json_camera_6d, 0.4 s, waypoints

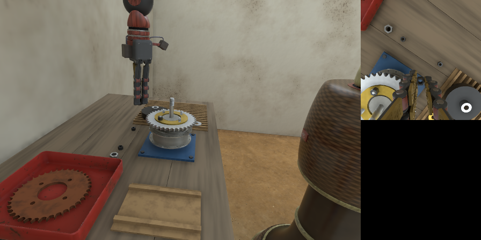R -134 -73 668, -7 91 40, -52 -37 77, 13. Camera 356, 6 -91 -40
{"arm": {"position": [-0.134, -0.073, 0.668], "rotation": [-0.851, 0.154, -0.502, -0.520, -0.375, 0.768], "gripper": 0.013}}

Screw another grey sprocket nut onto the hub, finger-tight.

{"arm": {"position": [-0.062, -0.102, 0.644], "rotation": [-0.264, 0.370, -0.891, -0.963, -0.153, 0.221], "gripper": 0.009}}
